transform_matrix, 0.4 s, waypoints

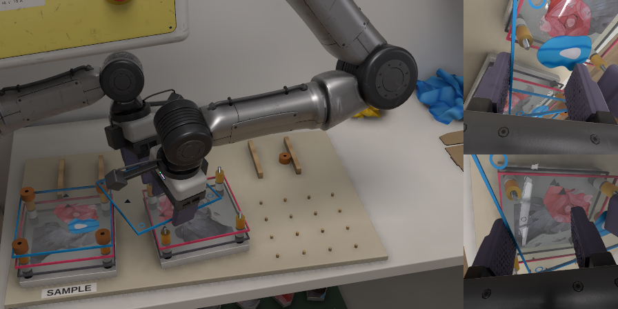R -12 -127 932, 26 7 -96, 93 25 27, 58. L 92 -100 931, -26 -6 -96, -93 -25 27, 57. Base. Camera -801 46 1628, 76 -26 -60, -33 -94 0
right matrix: -0.255 0.932 0.258 -0.012 0.967 0.245 0.072 -0.127 0.004 0.268 -0.964 0.932; gripper: 0.058
left matrix: 0.255 -0.930 -0.265 0.092 -0.967 -0.247 -0.064 -0.100 -0.006 0.272 -0.962 0.931; gripper: 0.057
base: 0.000 0.000 0.000

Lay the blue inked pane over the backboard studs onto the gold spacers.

right matrix: 0.020 0.960 0.278 -0.016 1.000 -0.021 -0.002 -0.160 0.004 0.278 -0.961 0.931; gripper: 0.056
left matrix: -0.022 -0.960 -0.280 0.087 -1.000 0.021 0.004 -0.163 0.002 0.280 -0.960 0.931; gripper: 0.056
